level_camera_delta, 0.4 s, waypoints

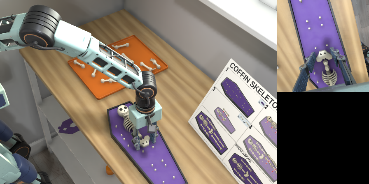R 31 1087 830, 1 100 1, -88 2 -48, 52. Base. Camera 1930, 0 71 70, 100 -1 0

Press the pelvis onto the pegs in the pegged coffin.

R500500501500500500515 B500500500
